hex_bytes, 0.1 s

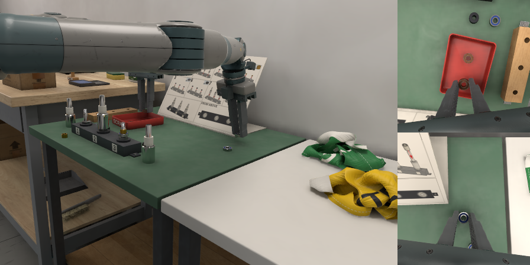R 143 285 1018, 17 98 12, 59 0 -81, 27. L -190 267 1224, 0 100 0, -87 0 49, 26. Base. Camera 323, 1 28 96, 100 -4 0

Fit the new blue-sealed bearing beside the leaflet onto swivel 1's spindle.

73273479D80C7F97BCFFC800800860800800800FF1800800800
